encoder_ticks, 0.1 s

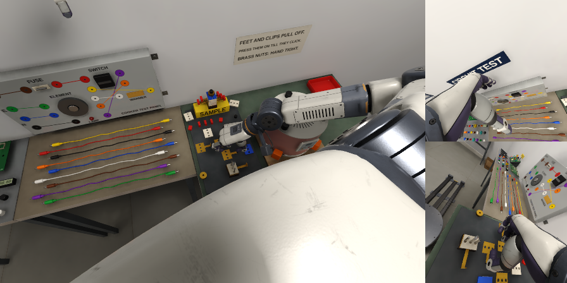R joints 9 75 -53 117 68 -26 -22, 348 -274 866, -2 0 -100, 57 82 -1, 26, tips 16 19 106, 16 75 108, 6 44 74, -10 40 66, -22 39 60. L joints 99 7 -69 76 59 -98 61, 624 -35 1322, 0 0 -100, -100 0 0, 96, tips 15 12 123, 21 -106 124, 4 -106 125, -13 -107 122, -28 -104 102. Torso joints 827. Base. Head -34 60. Camera 105 -37 1521, 41 -28 -87, -56 -83 0
2152,2903,1443,3374,2825,1753,1800,26,16,19,106,16,75,108,6,44,74,-10,40,66,-22,39,60,3178,2132,1259,2909,2719,936,2743,96,15,12,123,21,-106,124,4,-106,125,-13,-107,122,-28,-104,102,827,0,0,2048,1661,2734

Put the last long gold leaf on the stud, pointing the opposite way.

2226,2867,1415,3304,3057,1661,1462,26,16,19,106,16,75,108,6,43,75,-10,40,66,-21,40,59,3178,2132,1259,2909,2719,936,2743,96,15,12,123,21,-106,124,4,-106,125,-13,-107,122,-28,-104,102,827,0,0,2048,1659,2733
